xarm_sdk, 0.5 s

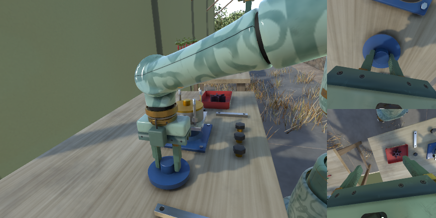R 400 -243 369, 0 0 -100, 0 100 0, 110. L 557 406 36, 0 0 -100, -100 -4 0, 38. Base. Camera 401 707 309, 42 -83 -36, -91 -41 -11
right.set_servo_cartesian([399.8, -243.5, 368.6, -180.0, -0.1, -180.0])
right.set_gripper_position(850)
left.set_servo_cartesian([556.5, 405.6, 36.4, -179.8, 0.1, -87.6])
left.set_gripper_position(290)
base.move(0.0, 0.0, 0.0)

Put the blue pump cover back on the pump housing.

right.set_servo_cartesian([399.0, -243.9, 369.1, -180.0, 0.0, -180.0])
left.set_servo_cartesian([557.8, 379.3, 154.5, -179.8, 0.0, -87.6])
left.set_gripper_position(4)
base.move(0.0, -0.1, 0.0)
